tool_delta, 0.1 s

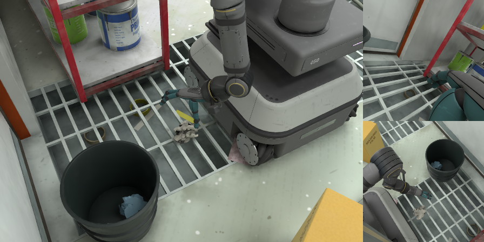R -7 758 655, -33 93 -17, -80 -19 57, 81, tips 13 -22 97, 18 100 98, 3 101 99. Camera 939, 0 77 64, 100 0 0

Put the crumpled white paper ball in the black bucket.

R437485516503484537500t500500500i500500500m500500500
